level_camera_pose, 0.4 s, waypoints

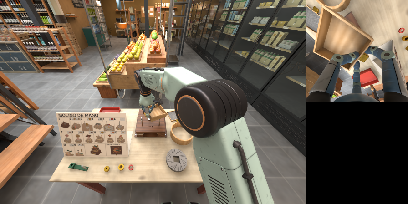R -26 482 447, 8 100 -2, -89 6 -46, 23, tips 0 -2 144, 25 14 146, -25 13 147. Base. Head 0 41. Camera 717, 0 66 75, 100 0 0
R493621362508600498411506454023t500500500i500500500m500500500 B500500500 E500500

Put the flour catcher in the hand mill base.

R494620345504600496446499416021t500509495i499493499m501492498
